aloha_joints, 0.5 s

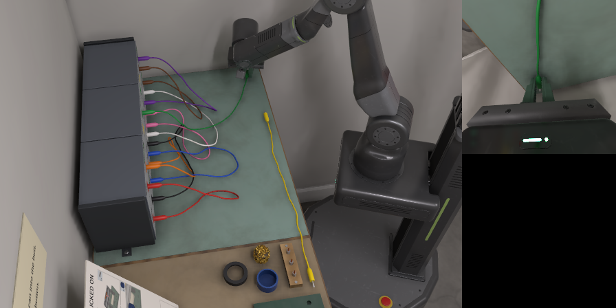R joints 7 32 97 -26 49 94, 507 -188 15, 3 -34 -94, 100 10 0, 11. Torso joints 358. Base. Camera 263 1071 1130, 15 -63 -77, -97 -22 -1
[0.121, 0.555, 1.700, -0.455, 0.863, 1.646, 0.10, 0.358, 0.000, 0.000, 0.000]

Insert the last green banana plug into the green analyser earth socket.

[0.079, 0.454, 1.656, -0.408, 0.962, 1.475, 0.00, 0.358, 0.000, 0.000, 0.000]
